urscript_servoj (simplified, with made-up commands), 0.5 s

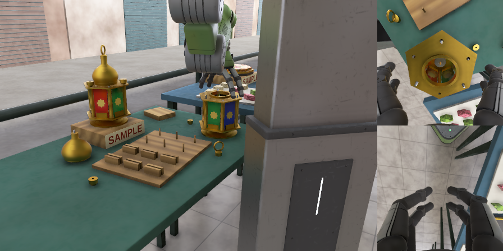R joints 40 -16 74 57 116 153 23, 391 -461 202, 0 0 -100, 61 79 0, 28, tips 19 -22 146, 18 22 146, -18 22 146, -18 -22 146. L joints -25 -41 71 82 122 146 -12, 355 68 157, 0 -1 -100, 93 37 0, 126, tips 19 91 135, 18 -91 135, -18 -90 136, -18 91 135. Torso joints 794. Base. Camera -697 400 422, 92 -19 -34, -20 -98 0
right: servoj([0.7002, -0.2870, 1.2986, 0.9886, 2.0182, 2.6664, 0.4050])
right: rq_move(198)
right: set_thumb([0.019, -0.022, 0.146])
right: set_index([0.018, 0.022, 0.146])
right: set_middle([-0.018, 0.022, 0.146])
right: set_ring([-0.018, -0.022, 0.146])
left: servoj([-0.4339, -0.7163, 1.2468, 1.4267, 2.1236, 2.5533, -0.2055])
left: rq_move(0)
left: set_thumb([0.019, 0.091, 0.135])
left: set_index([0.018, -0.091, 0.135])
left: set_middle([-0.018, -0.090, 0.136])
left: set_ring([-0.018, 0.091, 0.135])
set_torso([0.794])
set_base([0.000, 0.000, 0.0000])

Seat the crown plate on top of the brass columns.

right: rq_move(197)
right: set_thumb([0.018, -0.023, 0.146])
right: set_index([0.018, 0.023, 0.146])
right: set_middle([-0.018, 0.023, 0.146])
left: servoj([-0.4345, -0.7692, 1.3923, 1.3753, 2.0364, 2.6591, -0.2917])
left: set_index([0.018, -0.091, 0.136])
left: set_middle([-0.018, -0.091, 0.136])
left: set_ring([-0.018, 0.091, 0.136])
set_base([0.000, 0.000, 0.0001])
